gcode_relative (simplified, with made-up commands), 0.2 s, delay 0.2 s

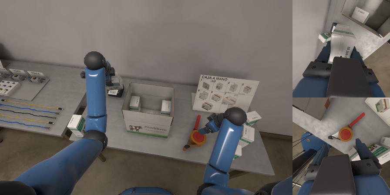R 452 -336 282, 27 10 -96, 58 -81 8, 90. L 657 200 451, 49 0 -87, -87 -10 -49, 63. Base. Head 0 52. Camera 109 1 975, 62 0 -78, 0 -100 0

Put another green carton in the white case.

T1 G91 G1 X-22.4 Y-50.3 Z-19.9 A-2.8 B4.5 C9.0 S89.9
T2 G91 G1 X-3.8 Y-35.1 Z0.1 A2.0 B-1.3 C-17.6 S53.0
